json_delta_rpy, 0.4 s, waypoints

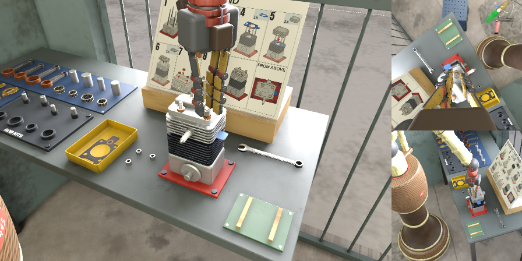R 572 125 226, 0 0 -100, -97 -24 0, 20. Camera 403 -329 542, 24 75 -62, 95 -31 -1

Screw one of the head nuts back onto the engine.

{"arm": {"position": {"x": 0.0, "y": 0.0, "z": 0.1}, "rotation": {"roll": 0.0, "pitch": 0.1, "yaw": 56.4}}}
